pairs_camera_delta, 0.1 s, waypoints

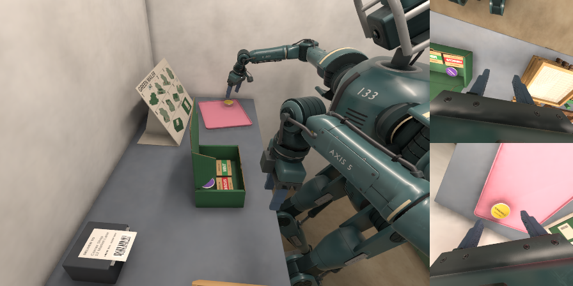R 98 -281 1297, -21 69 69, -60 46 -65, 80. L 131 118 532, -11 81 58, 0 58 -81, 50. Base. Camera 615, 2 -81 -58

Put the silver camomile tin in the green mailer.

R: position x=-12 y=+39 z=+46 | base forward=+0 left=+0 turn_left=+0.0
